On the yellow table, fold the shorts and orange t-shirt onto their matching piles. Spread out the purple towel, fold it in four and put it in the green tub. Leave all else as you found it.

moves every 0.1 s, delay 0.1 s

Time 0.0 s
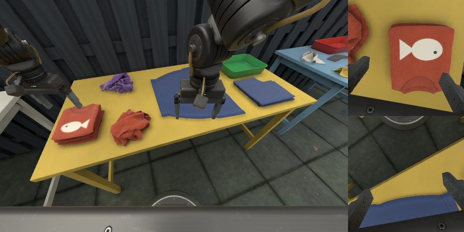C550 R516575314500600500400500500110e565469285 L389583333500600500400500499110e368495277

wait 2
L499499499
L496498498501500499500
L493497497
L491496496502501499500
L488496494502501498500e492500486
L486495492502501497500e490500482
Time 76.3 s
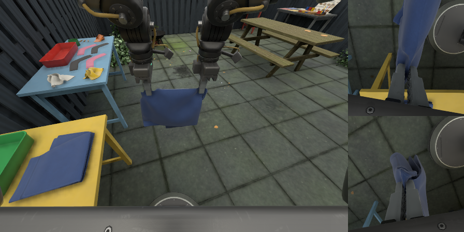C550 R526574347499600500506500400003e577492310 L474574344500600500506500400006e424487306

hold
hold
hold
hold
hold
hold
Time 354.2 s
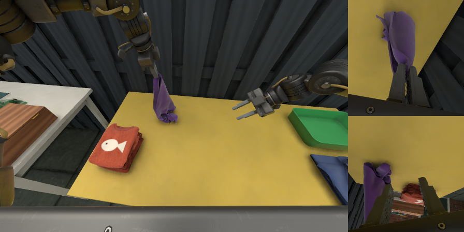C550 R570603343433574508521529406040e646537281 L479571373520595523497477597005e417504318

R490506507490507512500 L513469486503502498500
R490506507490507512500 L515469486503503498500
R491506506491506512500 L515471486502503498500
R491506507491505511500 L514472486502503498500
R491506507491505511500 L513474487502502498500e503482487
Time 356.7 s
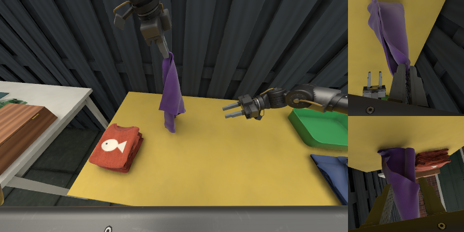C550 R561609349412547503497500400040e644551287 L492544360527592528503470595004e421488306

hold
hold
hold
hold
hold
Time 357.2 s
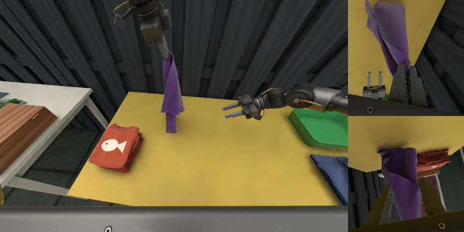C550 R561609349412547503497500400040e644551287 L492544360527592528503470595004e421488306

hold
hold
hold
hold
hold
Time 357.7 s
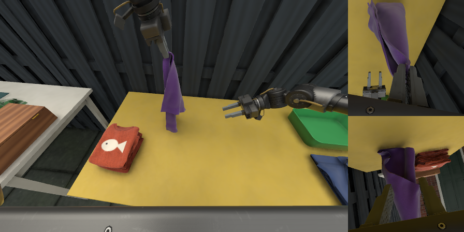C550 R561609349412547503497500400040e644551287 L492544360527592528503470595004e421488306

hold
hold
hold
hold
hold
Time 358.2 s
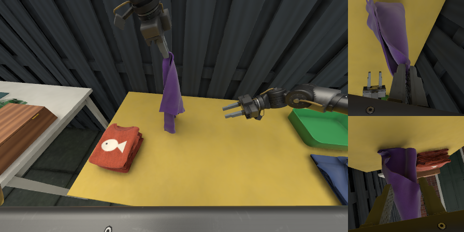C550 R561609349412547503497500400040e644551287 L492544360527592528503470595004e421488306

hold
hold
hold
hold
hold
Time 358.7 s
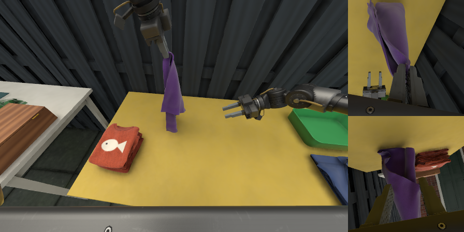C550 R561609349412547503497500400040e644551287 L492544360527592528503470595004e421488306

hold
hold
hold
hold
hold
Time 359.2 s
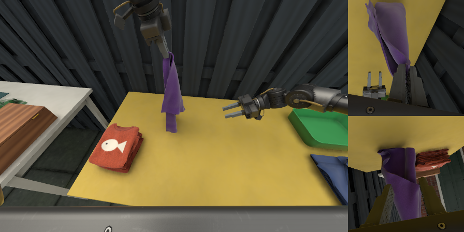C550 R561609349412547503497500400040e644551287 L492544360527592528503470595004e421488306

hold
hold
hold
hold
hold
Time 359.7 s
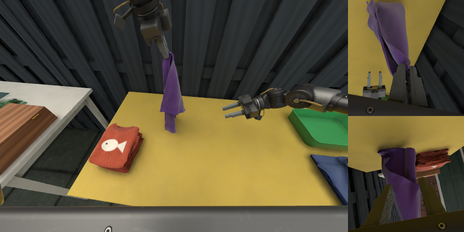C550 R561609349412547503497500400040e644551287 L492544360527592528503470595004e421488306

hold
hold
hold
R500499500 L500499500
R500498500500501500500 L500497501500499499500
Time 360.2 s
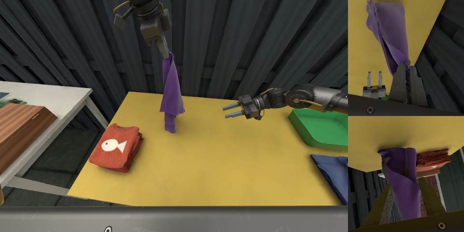C550 R561609349412547503497500400040e644551287 L492544360527592528503470595004e421488306

R499497500500502500500 L501493502499497499500
R498496500500503500500 L501488503499495498500
R497494499500503500500 L502484505498493498500
R497492500500505500500 L503480506498491497500
R496491500500506500500 L503477508497489497500e518488490
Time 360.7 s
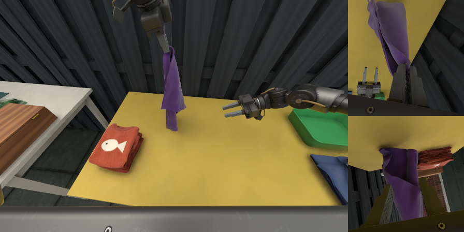C550 R561607349412547507492500400040e645551285 L492539362527592528495472596004e423486305

R496490500500507501500 L503474508497487496500e520485487
R496489500500507501500 L504474509497486496500e523487488
R495489500500508500500 L504478509497485496500e522491491
R494490500500508500500 L503483509496485495500e521492494
R494491501500508500500 L503489509496484495500e517497497
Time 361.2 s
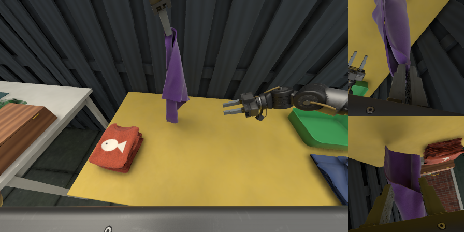C550 R558602350413547517480500402040e647550281 L494528366527592529473478594004e433481300

R494491501500508500500 L503493508496484495500e515501500
R494491501500508500500 L503496508496484495500e513501500
R494491500500508500500 L503497507496485495500e512500499
R494491501500508500500 L503496507496484495500e512501500
R494490501501508500500 L504496507496484494500e513502503
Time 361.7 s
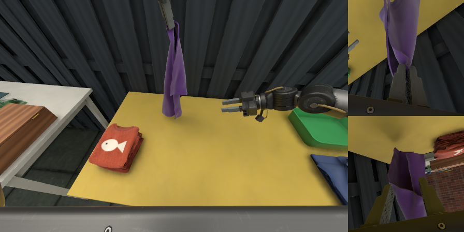C550 R556598350417547529467500406040e649550278 L496525370527592529448488584004e440480299

R494491501501507500500 L503496507496484494500e513503504
R494492501500507500500 L503497507496485495500e513503501
R494492501500508500500 L503498507496485495500e514502500
R494491501500508500500 L503497507496484495500e514503500
R494491501500508500500 L503497506496484495500e514504502
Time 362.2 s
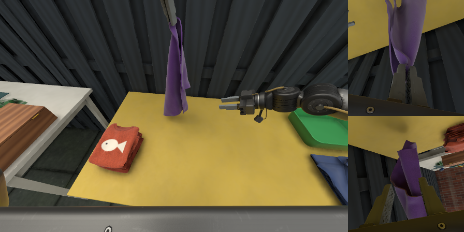C550 R553594350421547540455500411040e650549277 L498523374527592530427499568004e447482300

R494492501500507500500 L503497506496485495500e513504501
R493493501500507500500 L503498507496485495500e511503501
R494493502500507500500 L503498507496484494500e512504501
R494493502500508500500 L503498506496484494500e513506502
R494493501500508500500 L503499505496484494500e512505502
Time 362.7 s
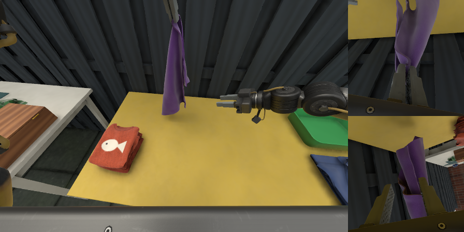C550 R550590351427547549444500417040e649548277 L499522377527591531412510546004e453484300

R493493501500508500500 L503498505496485495500e510503500
R493493502500507500500 L503498505496485495500e510504501
R493494502500507500500 L502498504496485495500e512506501
R494494502500507500500 L503499504496484494500e512507502
R494495502500507500500 L502499504496484494500e509505501
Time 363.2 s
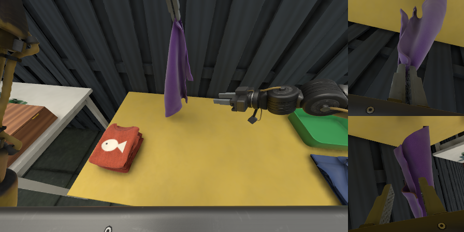C550 R547587352434547558434500425040e648546281 L501522379527591531405521521004e459486301

R493495502500507500500 L502499504496485495500e506503501
R493495502500507500500 L502499503496486495500e506503501
R494495502500506500500 L502499502496486495500
R495496501500505500500 L502500502496487495500
R496497501500505500500 L502500502497488496500
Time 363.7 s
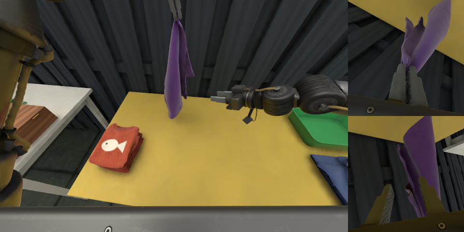C550 R544585353440547565426500433040e645543285 L502521381527591532405530496004e463489302

R496498501500505500500 L502500501498490496500
R496498501500504500500 L501499500498491497500
R497499501500503499500 L500499500498493498500
R497499501 L500499500498495498500e499499499
R499499500500501500500
